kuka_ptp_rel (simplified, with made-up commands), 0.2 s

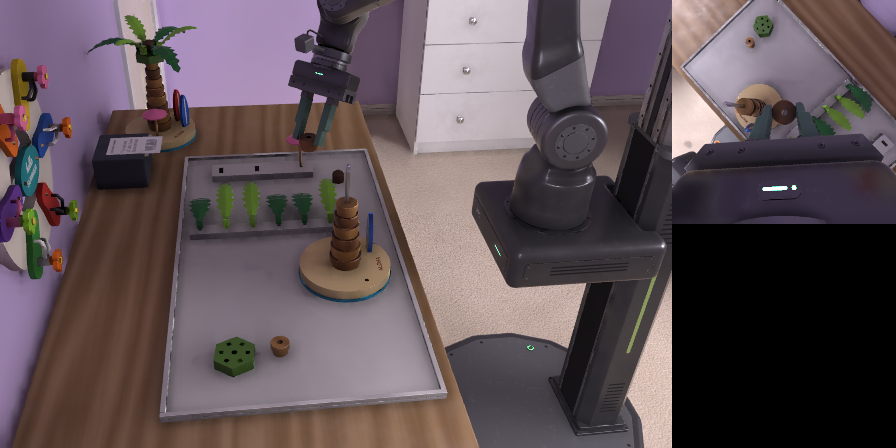R joints 6 21 93 32 53 105, 525 -10 255, 31 39 -87, 79 -62 0, 33. Torso joints 436. Base. Camera 625 1091 838, -11 -81 -57, -99 12 2

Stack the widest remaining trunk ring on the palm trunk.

PTP_REL {A1 -4.84, A2 -4.96, A3 3.78, A4 -0.10, A5 0.77, A6 0.86}
GRIP(1.0)
